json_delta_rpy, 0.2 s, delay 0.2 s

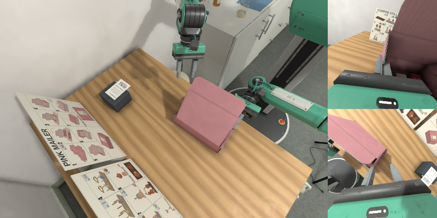R 579 -312 249, 35 20 -92, 79 -59 17, 46. L 576 -56 122, 98 10 -20, 10 -99 3, 2. Base. Camera 948 -46 770, -33 -37 -87, -68 73 -6

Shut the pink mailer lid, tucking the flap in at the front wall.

{"right": {"position": {"x": 9.4, "y": 5.7, "z": 13.9}, "rotation": {"roll": -4.8, "pitch": 5.2, "yaw": 11.6}, "grip": 0.50}, "left": {"grip": 0.00}}
